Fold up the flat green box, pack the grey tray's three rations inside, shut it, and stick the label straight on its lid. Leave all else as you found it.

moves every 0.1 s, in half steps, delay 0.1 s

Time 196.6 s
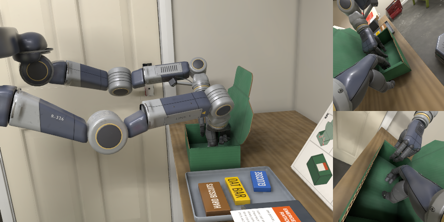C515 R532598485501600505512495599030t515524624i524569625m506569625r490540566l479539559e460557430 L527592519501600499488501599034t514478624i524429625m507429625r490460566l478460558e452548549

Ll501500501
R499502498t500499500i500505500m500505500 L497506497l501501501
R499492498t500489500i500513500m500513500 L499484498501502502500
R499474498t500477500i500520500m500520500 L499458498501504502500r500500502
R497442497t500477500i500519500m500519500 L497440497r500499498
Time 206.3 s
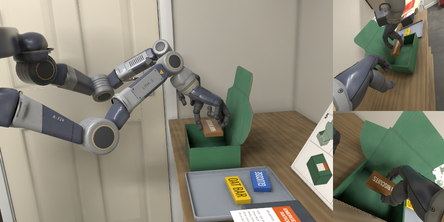C515 R531577491504600500600496502050t514513624i523577625m506578625r490543556l478542551e451564443 L516568534511598486435518574034t515478624i524428625m507429625r490460567l479461559e428557570

R499570498
R501564496
R499552498
R499540498
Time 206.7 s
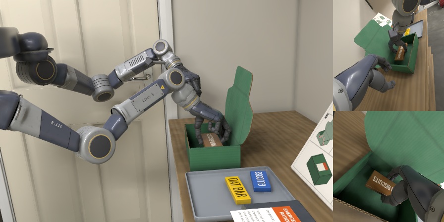C515 R531591491504600500600496502050t514513624i523577625m506578625r490543556l478542551e448569441 L516568534511598486435518574034t515478624i524428625m507429625r490460567l479461559e428557570

R499528498
R499518498
hold
R496500499
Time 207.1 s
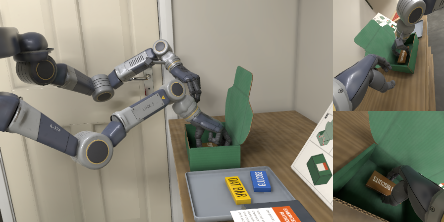C515 R531598491504600500600496502050t514513624i523577625m506578625r490543556l478542551e446572440 L516568534511598486435518574034t515478624i524428625m507429625r490460567l479461559e428557570

hold
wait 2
Rt500508500i500496500m500496500
Rt500501500i500500501m500499500
Rt500499500i500501500m500501500
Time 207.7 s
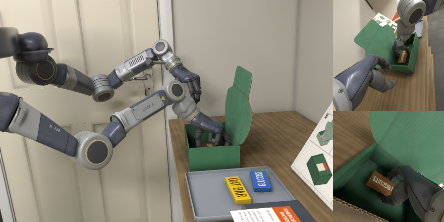C515 R531599491504600500600496502050t514513624i523577625m506578626r490543556l478542551e446572440 L516568534511598486435518574034t515478624i524428625m507429625r490460567l479461559e428557570

Rt500497500i500502500m500503500
Rt500497500i500504500m500504500
Rt500493500i500509500m500509500r500499502l500499501
Rt501493500i500507499m500509499r500498504l500499504
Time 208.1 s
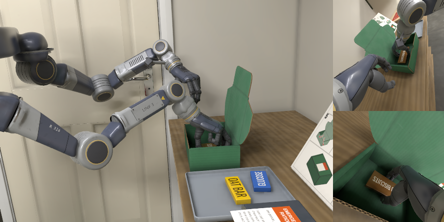C515 R531599491504600500600496502057t514510624i523582626m506581626r490543556l478542551e446572440 L516568534511598486435518574034t515478624i524428625m507429625r490460567l479461559e428557570

Rt501493500m500508499r500499503l500499503
Ri500501500m500505499r500499506l501499505
Rl500500503
Rr500499505l500500503
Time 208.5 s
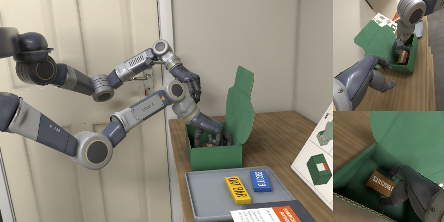C515 R531599491504600500600496502071t515503624i524588625m506590625r490541562l478540556e446572440 L516568534511598486435518574034t515478624i524428625m507429625r490460567l479461559e428557570

Rt500501500m500499500l501499503
Rt500506500i500498500m500498500l501499502
Rt500512500i500495500m500495500r500501498l501500499
R499494498t501517500i500493500m500493500r500500497l500500497
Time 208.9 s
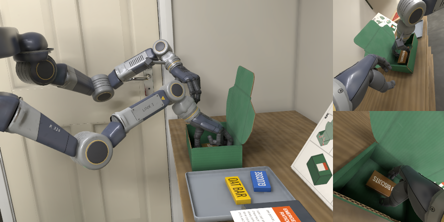C515 R531599491504600500600496502064t515507624i524585625m506588625r490540565l479539559e446572440 L516568534511598486435518574034t515478624i524428625m507429625r490460567l479461559e428557570

R499484498t500499500i500502500m500499500r500500501l500500501
R499462498t500492500l500500502
R499438498t500490500i500505500l500500502
R498426493500502500500t500496500i500502500
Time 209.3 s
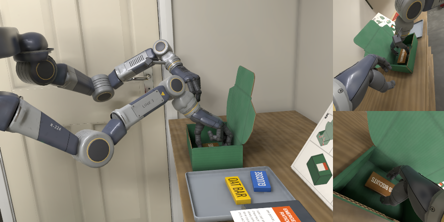C515 R531593491504600500600496502064t515507624i524587626m506587625r490540566l479539559e447571440 L516568534511598486435518574034t515478624i524428625m507429625r490460567l479461559e428557570

R496420482
R496434460500504500500t500501500
R498460433499506502500
R497482412499506502500
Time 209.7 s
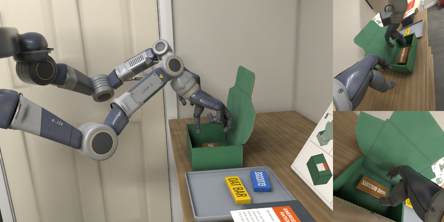C515 R531578485504600500600496499067t515505624i524588626m506587625r490540566l479539559e450566441 L516568534511598486435518574034t515478624i524428625m507429625r490460567l479461559e428557570

R494494401500508500500
R493498397500508500500
R495498397500508500500
R497498398500508500500
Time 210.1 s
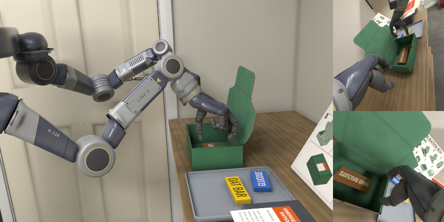C515 R531577463504600500600496493067t515506624i524588626m506587625r490540566l479539559e449573432 L516568534511598486435518574034t515478624i524428625m507429625r490460567l479461559e428557570

R498500400500510500500
R508504411500508500500
R523508430499506502500
R544516452499504502500
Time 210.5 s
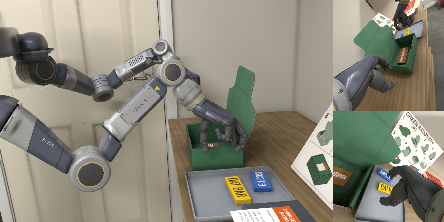C515 R533577443504600500599496487067t515506624i524588626m506587625r490540566l479539559e449577424 L516568534511598486435518574034t515478624i524428625m507429625r490460567l479461559e428557570

R565524476
R579530492499502498500
R588534503
R569526504
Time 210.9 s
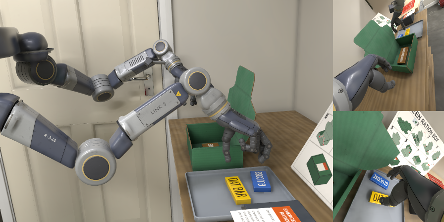C515 R548583439503600499599497486067t515506624i524588626m506587625r490540566l479539559e453572422 L516568534511598486435518574034t515478624i524428625m507429625r490460567l479461559e428557570

R532510503
hold
hold
hold
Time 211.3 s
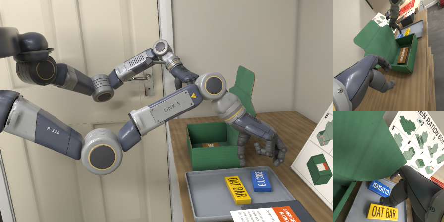C515 R555586440504600499599496485067t515506624i524588626m506587625r490540566l479539559e457566422 L516568534511598486435518574034t515478624i524428625m507429625r490460567l479461559e428557570

R498500499
hold
R498500499
hold
hold
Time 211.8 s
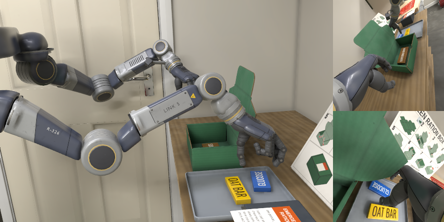C515 R555586440504600499599496485067t515506624i524588626m506587625r490540566l479539559e457566422 L516568534511598486435518574034t515478624i524428625m507429625r490460567l479461559e428557570

hold
R499512498t500505500i500496500m500495501
R499528498
R499534498t500505500i500496500m500495500
R499532498t500501500i500500499m500499500
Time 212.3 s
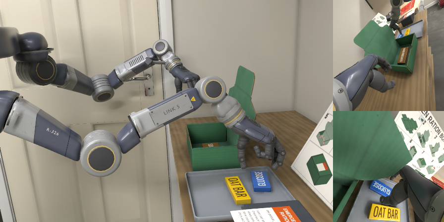C515 R555589440504600499599496485060t515509624i524585626m506583626r490540566l479539559e457567422 L516568534511598486435518574034t515478624i524428625m507429625r490460567l479461559e428557570

R497530497t500505500i500498500m500497500r500500499l500500499
R496526499t500502500i500497500m500499500r499500500l501500500
R498524499t500504499m500497499
R498520499t500499500m500501500l500500501
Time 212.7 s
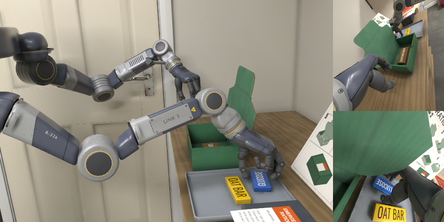C515 R555596440504600499599496485053t515513624i524582625m506580625r490540566l479539559e455570422 L516568534511598486435518574034t515478624i524428625m507429625r490460567l479461559e428557570

R499512498
hold
Rr501500500
hold
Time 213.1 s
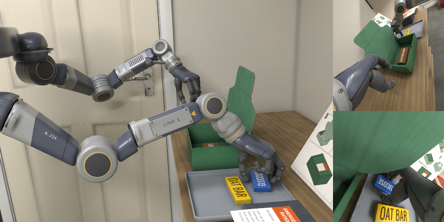C515 R555598440504600499599496485052t515514624i524581625m506581625r489540566l478539560e455570422 L516568534511598486435518574034t515478624i524428625m507429625r490460567l479461559e428557570

Rt500503500i500496500m500496500
Rt500504500i500495500m500495500
Ri500495500m500495500
Rt500504500i500495500m500495500
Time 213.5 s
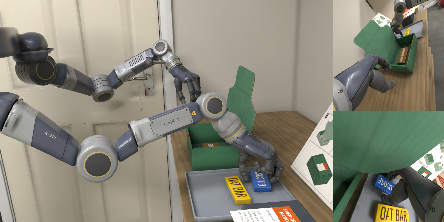C515 R555598440504600499599496485047t515515624i524577625m506577625r490540566l479539560e455570422 L516568534511598486435518574034t515478624i524428625m507429625r490460567l479461559e428557570

Rt500504500i500495500m500495500
Rt500505500i500495500m500495500
Rt499500500i500495500m500495500
Ri500495500m500495500
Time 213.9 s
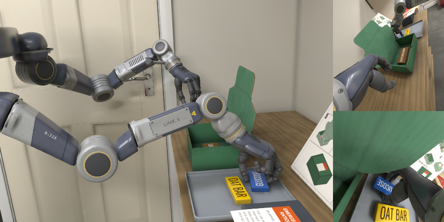C515 R555598440504600499599496485041t515515624i524571625m506571626r490540566l479539560e455570422 L516568534511598486435518574034t515478624i524428625m507429625r490460567l479461559e428557570

Ri500498500m500499500
Rt500507500m500498499r500500499l500500499
Rt501514499i500497499m500496498r500500497l500500497
Rt501518498i499494499m500494498l501500497
Ri499494498r500500497l501501497
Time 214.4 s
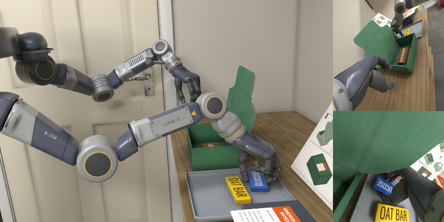C515 R555598440504600499599496485038t515516625i524569625m506569625r491540564l478539558e455570422 L516568534511598486435518574034t515478624i524428625m507429625r490460567l479461559e428557570

Rt501517497i499492498m500492498r500500497l501501498
Rl500500498
Rr499500497l500500498
Rl500500498
R497500497r500501497l500501498
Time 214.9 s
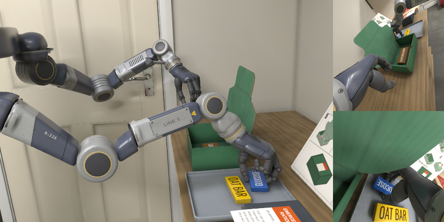C515 R555598440504600499599496485037t515517624i524568625m506568625r490540560l479540554e455570422 L516568534511598486435518574034t515478624i524428625m507429625r490460567l479461559e428557570

R493478496
R486452498r500501498l500501498
R463436498
R436438499
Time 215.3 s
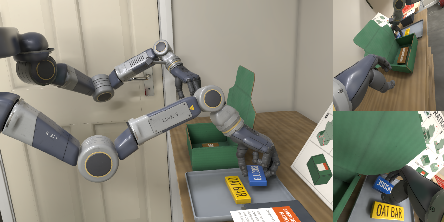C515 R553592440504600499599496485037t515517624i524568625m506569626r490541557l478541552e455570422 L517568534511598486435518574034t515478624i524428625m507429625r490460567l479461559e428557570

R420444503r500501499
R421448510
R433458525501498502500
R447468544499496502500
